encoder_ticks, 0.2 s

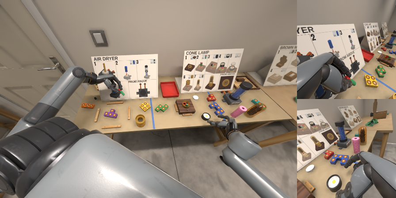R joints 8 65 -47 124 -4 -51 139, 534 -185 53, 42 57 -71, 74 -67 -10, 43, tips 17 6 123, 27 87 125, 6 44 75, -13 41 67. L joints -33 49 36 126 95 -66 14, 400 395 148, 3 -64 -77, -100 -5 0, 4, tips 16 -36 123, 24 -56 124, 6 -57 124, -14 -43 56. Torso joints 699. Base. Head 28 52. Camera 116 36 587, 54 29 -79, 48 -88 0
2136,2783,1511,3462,1997,1467,3625,43,17,6,123,27,87,125,6,44,75,-13,41,67,1674,2604,2459,3482,3130,1301,2205,4,16,-36,123,24,-56,124,6,-57,124,-14,-43,56,699,0,0,2048,2371,2638

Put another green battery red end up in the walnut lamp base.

2136,2783,1511,3461,1997,1467,3625,43,17,6,123,27,87,125,6,44,75,-13,40,67,1716,2625,2365,3523,3065,1353,2272,0,18,-50,119,23,-49,122,6,-51,121,-13,-42,56,699,0,0,2048,2371,2638
